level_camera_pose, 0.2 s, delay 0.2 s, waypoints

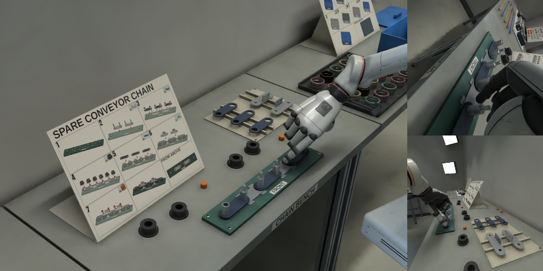R 312 922 1373, -33 91 25, -62 -1 -78, 73, tips 21 2 176, 21 131 178, 9 61 105, -14 57 92, -31 56 84. Base. Camera 968, 2 54 84, 100 -3 0
R578730593467591525438499422073t500500500i500500500m500500500r500500500l500500500 B500500500

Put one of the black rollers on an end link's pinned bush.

R580723599468592524438498422059t500512500i500491500m500500499r500500501l501500500 B500499500
